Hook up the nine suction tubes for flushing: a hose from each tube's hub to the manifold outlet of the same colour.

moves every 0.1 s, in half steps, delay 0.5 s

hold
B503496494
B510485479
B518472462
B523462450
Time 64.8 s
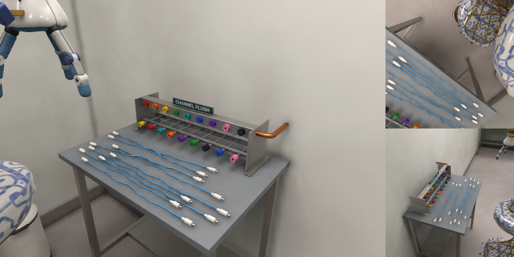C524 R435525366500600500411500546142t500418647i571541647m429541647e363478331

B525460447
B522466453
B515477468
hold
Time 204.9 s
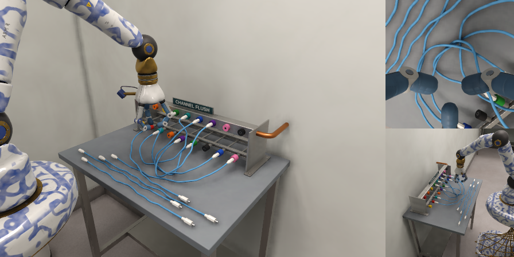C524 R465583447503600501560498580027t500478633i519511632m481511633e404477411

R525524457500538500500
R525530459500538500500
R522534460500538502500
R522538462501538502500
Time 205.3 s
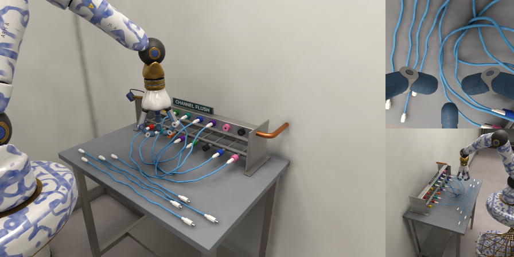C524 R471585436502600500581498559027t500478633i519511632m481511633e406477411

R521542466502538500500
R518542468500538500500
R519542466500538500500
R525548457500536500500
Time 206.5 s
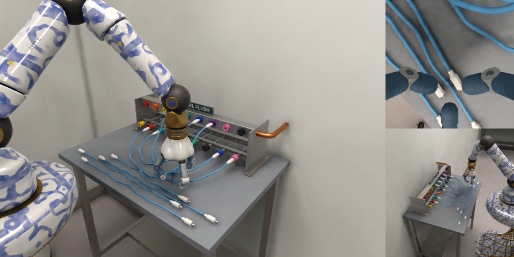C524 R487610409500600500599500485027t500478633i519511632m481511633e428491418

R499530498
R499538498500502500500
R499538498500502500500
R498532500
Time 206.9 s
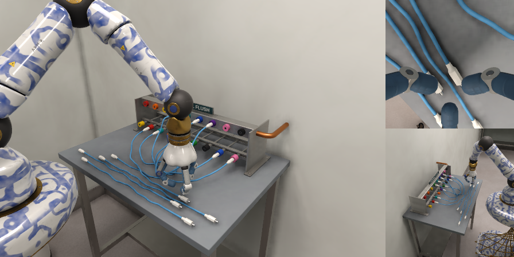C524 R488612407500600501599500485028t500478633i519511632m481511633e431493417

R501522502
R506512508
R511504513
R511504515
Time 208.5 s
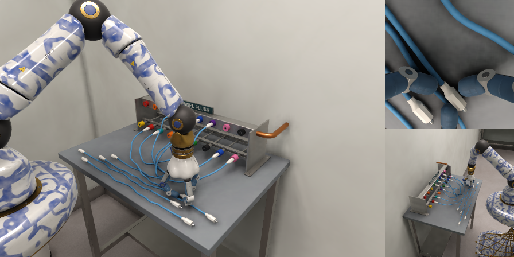C524 R490623409500600499598500483025t500478632i515509632m481510632e437500420

Rt500502500i497499498m502499500
Rt500505499i495497496m505498499
Rt500505498i494496495m506497498
hold
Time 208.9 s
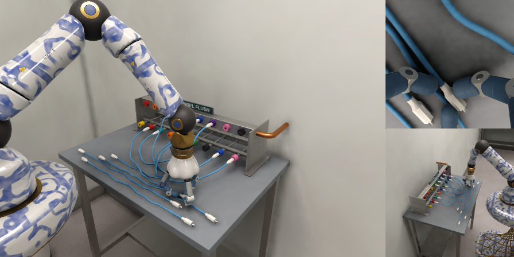C524 R490623409500600499599500483022t500478632i511506633m480511631e437500420

Rt500505498
hold
hold
Rt500506497i493496495m508496496
Rt500507497i492496495
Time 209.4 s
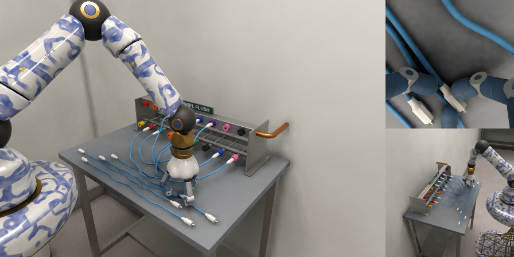C524 R490623409500600499599500483021t500478632i510505632m480511631e437500420

hold
hold
hold
Rt500505498i496498497m507496498
Rt500502500i503502500m503498500
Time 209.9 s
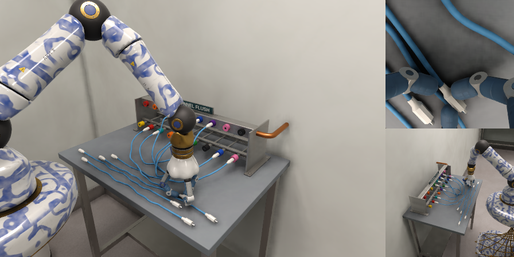C524 R490623409500600499599500483020t500479632i509505631m480511631e437500420

Rt500500501i509506501m501500501
Rt500499501i510506501
Rm500500502
Ri503502500
R500500500
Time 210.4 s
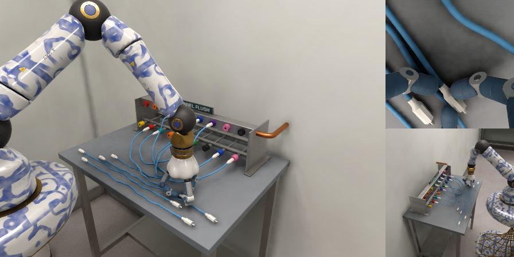C524 R490623409500600499599500483020t500479632i509505632m481511631e437500420

R500490500
R500476500t500500501m500501502
R500466500
R500474500m501500500
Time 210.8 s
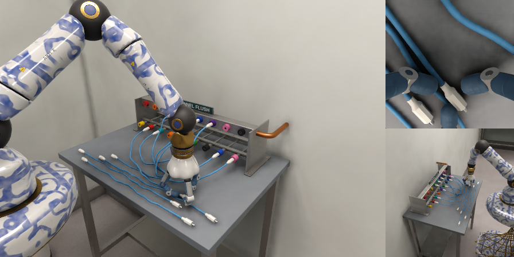C524 R490623409500600499598500483028t500478632i519511633m481510631e437500420

hold
Rm500500499
hold
R500502500t500500499
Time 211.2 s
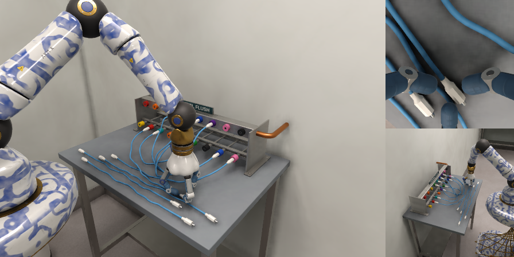C524 R490620409500600500599500483028t500478633i519511632m481511633e436499420

R499510496500492500500
R496520493500484500500
R496522493500488500500
R499520498
R501512504500498500500
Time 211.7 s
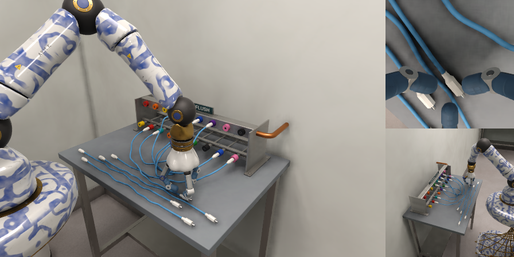C524 R490617409500600500599500483028t500478633i519511632m481511633e434497419

R506504510
R509502513
R509502513
R509504513
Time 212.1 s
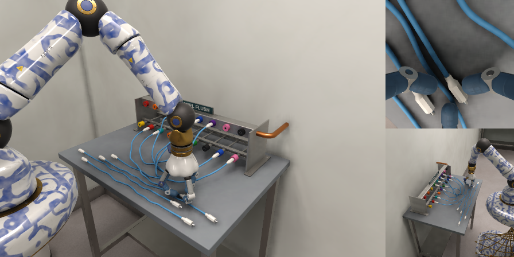C524 R489621407500600500600500490028t500478632i519511632m481511633e436498418

R509506513
R506506508
R500504500
Rt500500501
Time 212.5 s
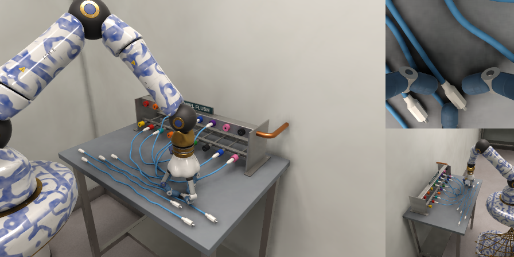C524 R491623410500600499600500491028t500478632i519511632m481511633e437500419

hold
Rt500502500i499499500m502499500
Rt500505500i496498500m504498500
hold
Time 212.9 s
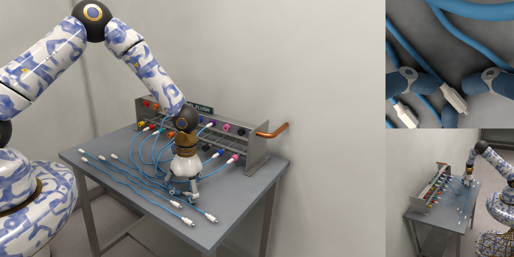C524 R492624412500600499600500491028t500478632i519511632m481511633e438501421

Rt500504500i496498500m504498500
Rt500504500i496498500m504497500
Ri496497500m504497500
Rt500501500i501500500m499500500
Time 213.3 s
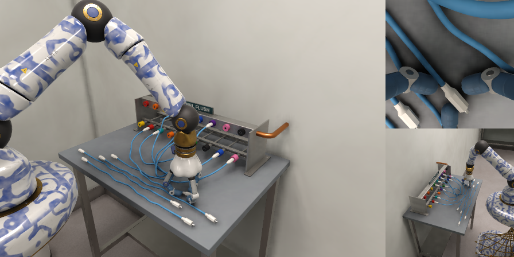C524 R492624411500600500600500491026t500479632i518511632m482511632e438501420

Rt500501499i497498498m503499498
R500502500t500504497i494496496m506497496
Rt500505497i492495496m508496496
hold
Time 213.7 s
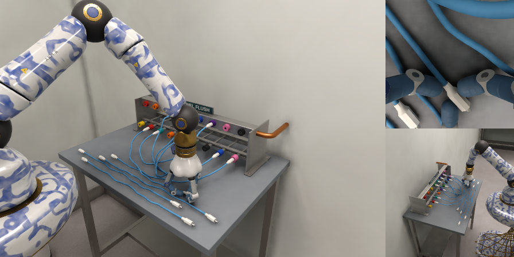C524 R492624411500600500600500491017t500484633i514509633m486508633e438501420

hold
hold
R498482501t500503498i492496495m507498496
R496460507t500504498i491495495
R488436522502494499500
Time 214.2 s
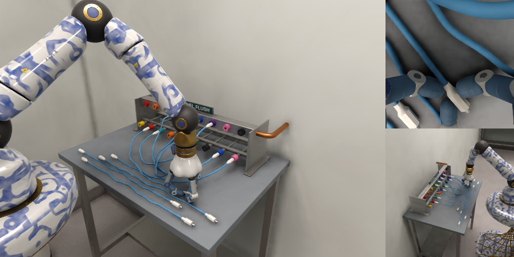C524 R492624411500600500600500491013t500486631i514508632m487506631e438501420

R481424536502488499500e444456500
R473420551503480497500t500504498m507498496
R462426561503474497500
R448440561505468495500
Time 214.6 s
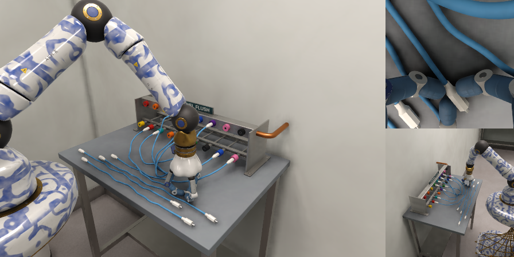C524 R492623412500600500600500491012t500487631i514508632m488505631e437500420

R435454562506466493500
R423472561504466493500
R413486559503466495500i490495494
R410494554503466495500
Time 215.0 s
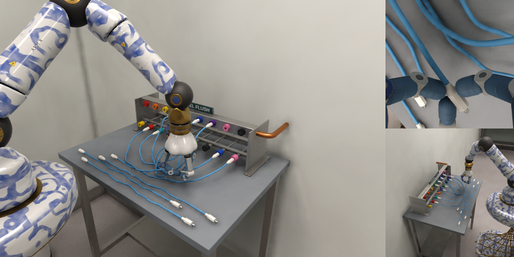C524 R488607419502600502600498500011t500488631i514507633m488504631e426491420

R409498551504466493500
R407502551504466493500
R407502551504468493500
R407500551504466493500
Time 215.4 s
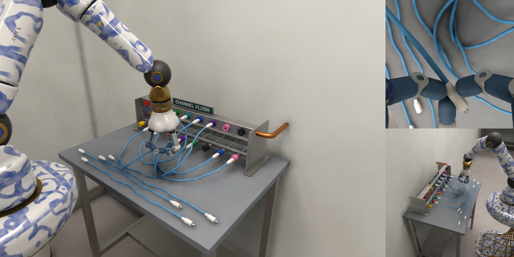C524 R475597433506600506597492524010t500488631i514507633m489503631e411481415

R409500551504466491500e453492490
R416498562502468490500
R426494572502468490500
R450488584502466490500
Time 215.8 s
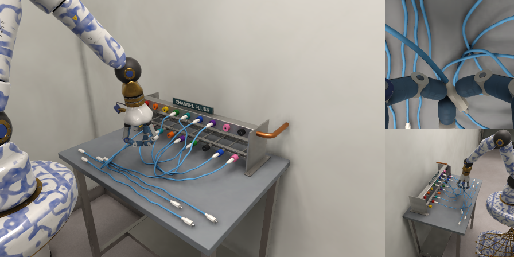C524 R455597444510599511587486548010t500488631i514507633m489503631e400476410

R475484593502466490500
R498480598500466490500
R514478600501468488500
R523478598503468486500
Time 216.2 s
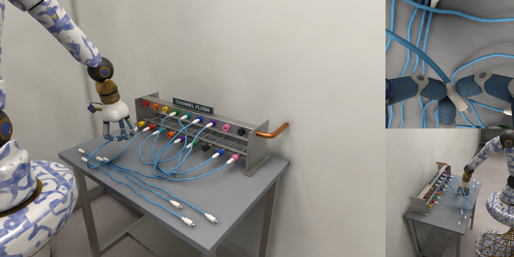C524 R435597457514598516571479567010t500488631i514508633m489503631e390474408

R527480599503468486500
R525488599501468488500
R522498600501470488500
R519516596502478490500
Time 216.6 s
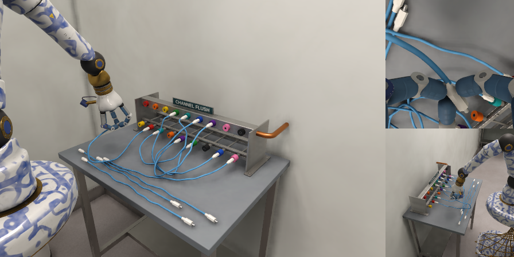C524 R429593477517596520550474583010t500488631i514508633m489503631e385477415

R518530585502486492500
R519528565
R520518544502498499500
R513506522
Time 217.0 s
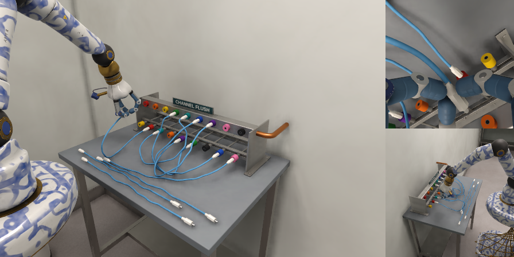C524 R434589499520595525526470592010t500488631i514508633m489503631e387484425

hold
hold
hold
hold
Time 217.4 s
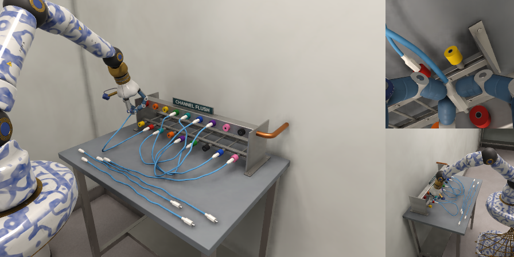C524 R438594517523594527513470594010t500488631i513508633m489503631e391496437

R503498505500498500500
R506496508498498501500
R508496508e502512509
R507498506
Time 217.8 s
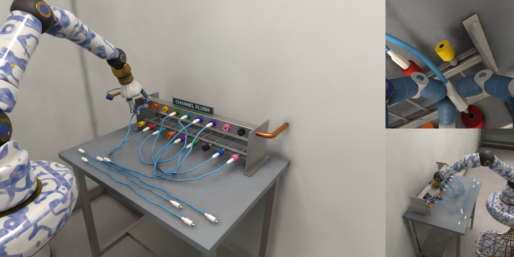C524 R440595520523593528512469594010t500488631i513508633m489503631e392498439

R503498505
R503500505
R503496503m507500497
R502490500m507500497
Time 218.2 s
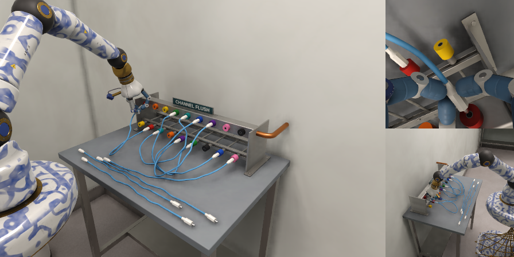C524 R440594521522594527512470595010t500488631i513508633m489503631e393499439

R500486500502500499500
R500486502t500504498
R501488502
hold
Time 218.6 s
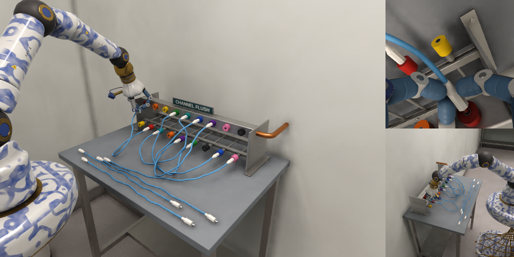C524 R441594522522594527512470595009t500488631i514507633m489502631e393500440

hold
hold
R501494504t500507496i484492489m512498492
R502492509t500512492i478489482m518494485
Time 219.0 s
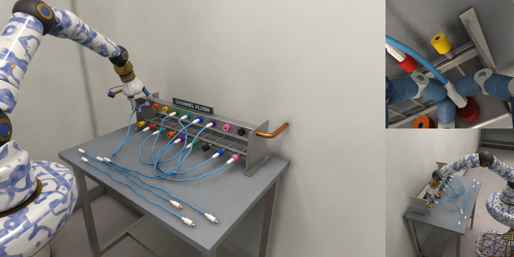C524 R441593522522593528512469594009t500489630i514507633m490501631e392499440

R507494512t500513491i476488480m519494483
R511496515t500514491m519496484
R515496516
R518496519
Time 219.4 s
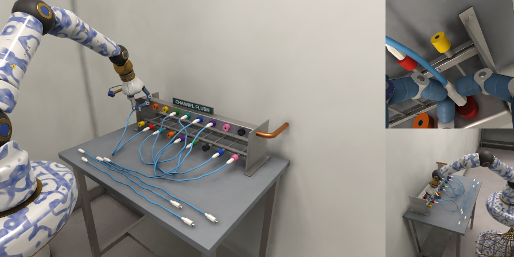C524 R441592522522593528512469594009t500489630i514507633m490501631e392499439

Rt500515490
R514498518
hold
hold
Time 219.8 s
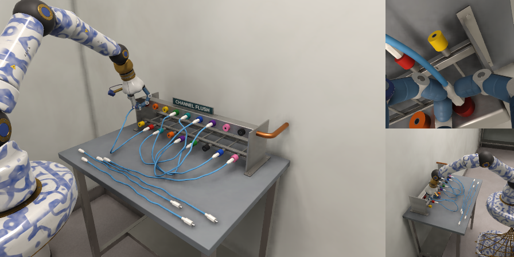C524 R441592523522594527511470595007t500489631i513506632m491497630e393500440

hold
R513498516510504494500t500518487i473489478m521497481
R513498516516504487500t500520484i471487473m523495476
R516498518511504490500t500521484m524495476
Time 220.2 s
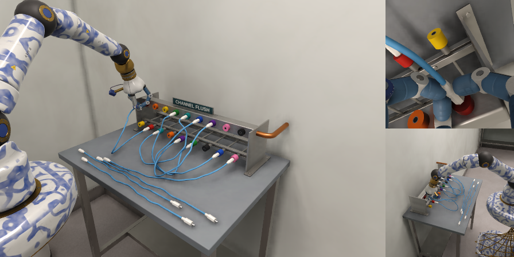C524 R442591523522594528510470595007t500488631i514504632m492496630e394501441

R517498523i470487472m524495475
R517498523
hold
hold
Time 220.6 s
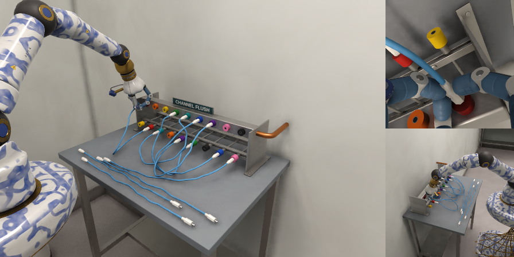C524 R442592523523592530510467594008t500488631i514503632m492496630e393500440

R509498515
R502498507t500518487i472490477m521497480
R498498501t500515490i476492483m517498485
R495498497t500512493i479494487m514500489
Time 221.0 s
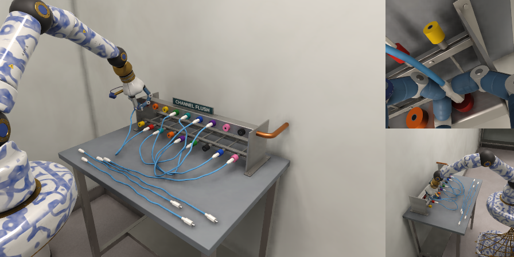C524 R443591524526590534508462592008t500488631i515502632m492496630e392499439

R495498497t500510494i482494489m512501491
Rt500508495i483494490m511501492
Rt500507496i484493491m510501493
Rt500506496i485493491m509501494
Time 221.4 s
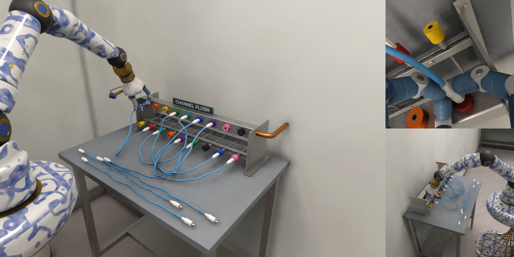C524 R443592524527590535508462592007t500488631i515503632m492496630e392498439

Rt500506497i486493492m508499495
Rt500504497i488494492m507502495
R496498499t500497499i495499496m499506499
R495498497t500490501i503503498m492511501
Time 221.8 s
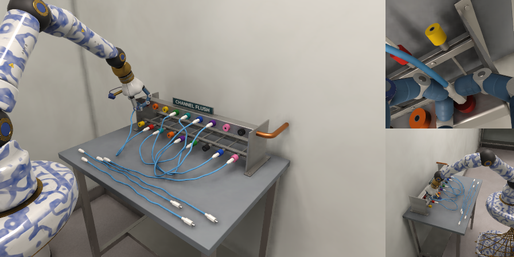C524 R442592523527590534509462592006t500490631i514506633m492499631e391497438

R493498496t500488501i505504498m489509501
R491496494t500489502i506504499m490510501
R494496492t500495500i504503500m494507501
R487488484500500500500t500499500m499503501
R480478472500498500500i500500501
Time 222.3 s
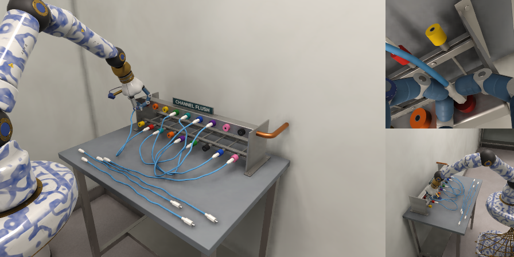C524 R442591523527590534509462592007t500490632i514507634m491500631e390497438

R472474462499488498500i500499500m501499500
R471476458495476495500
R476482457493468494500
R479490460493466494500
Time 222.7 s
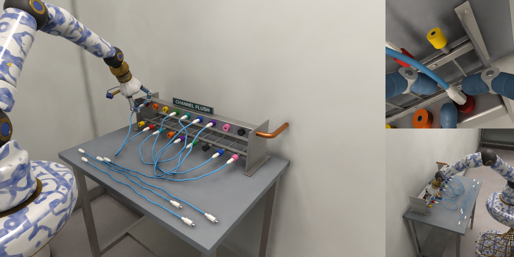C524 R440591522528590534510462592029t500477633i519511632m480511632e389496437

R483498461491464494500
R483504461491464494500
R485508459491464494500
R489512460489464493500
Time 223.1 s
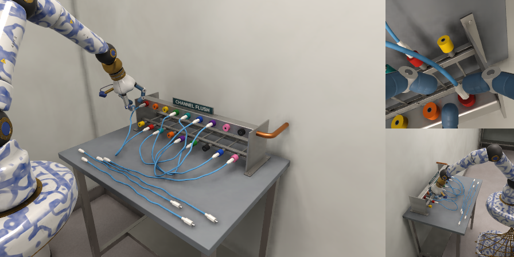C524 R435586514526590536500463593029t500478633i520511633m480512633e387488430

R491516463489464495500
R490518465488466497500
R493520463488466497500
R493522463488464497500
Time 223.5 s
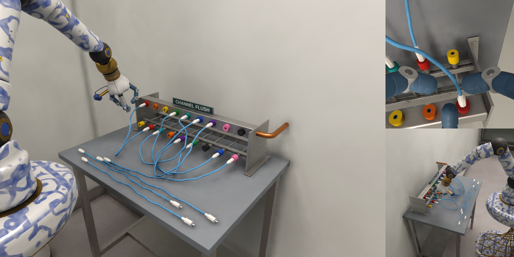C524 R431585506521590537474469591029t500478633i520511632m480511633e390482422

R494522466488464497500
R494522466488466497500
R493524463486466497500
R492524465486466497500
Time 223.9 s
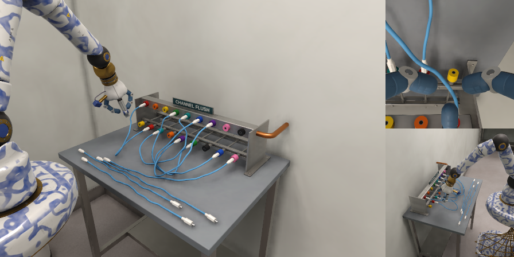C524 R428589497515592535449477583029t500478633i520511632m480511633e395479417

R492524465486466499500
R494522466484466498500e511504505
R494522466484466498500e509506506
R492524465484466500500e511506507
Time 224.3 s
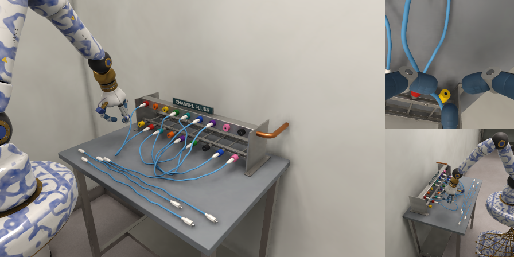C524 R426594489509595530428485568029t500478633i520511632m480511633e400478415

R494524466484468500500
R494524466484468500500
R493524463484466500500
R492526459482468499500
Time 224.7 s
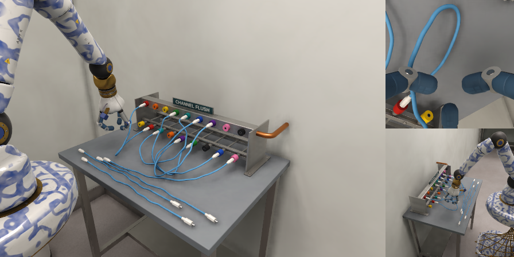C524 R425599481504598522412493548029t500478633i520511632m480511633e404479415

R490528456486476499500
R488530456492486500500
R492522465
hold
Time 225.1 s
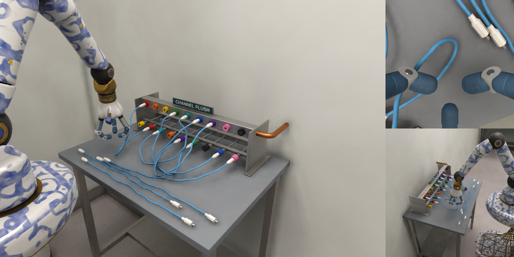C524 R423604473501599511403498525029t500478633i520511632m480511633e406480416

hold
R498502500
R497514497
R495528497
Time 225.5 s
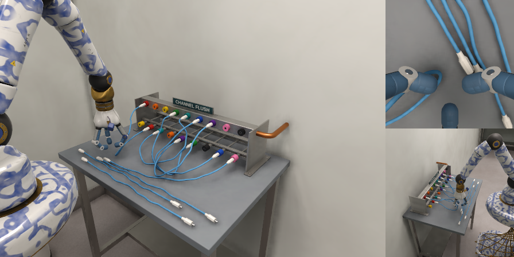C524 R421611464500600501400500507029t500478633i520511632m480511633e407482418

R494538499
R496540499
R498532500
R500522500
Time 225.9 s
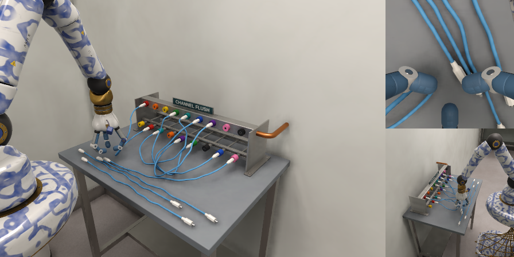C524 R420612462500600500400500506029t500478633i520511632m480511633e407482418

R506512508
R511506515
R511504515i499500500
R507506512
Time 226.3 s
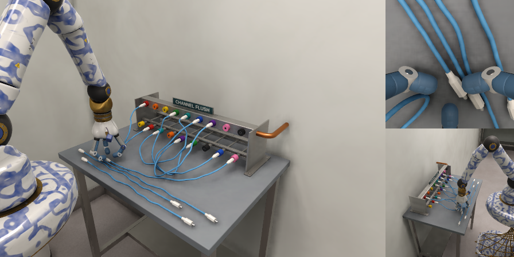C524 R419620461500600500400500507029t500478633i520511632m480511633e409486423

R503508505i499501501
R500506500
hold
Rt500505500i502502502m502499500
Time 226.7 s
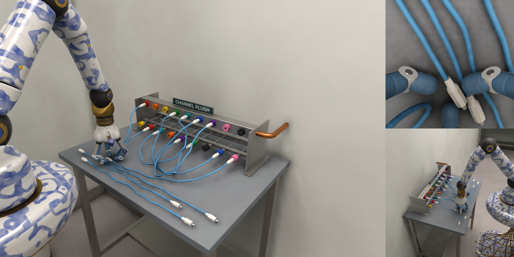C524 R420623463500600500400500506029t500478633i520511632m480511633e410488426

Rm501500500
Rt500505500
R500504500t500504500
Rt500504500
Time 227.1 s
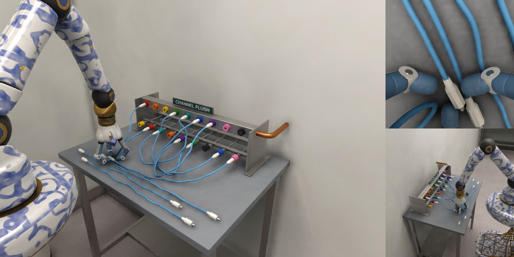C524 R421624464500600500400500506028t500478633i518510631m480511633e411489427

Rt500504500
Rt500504500
Rt500504500
Rt500499499m501499499
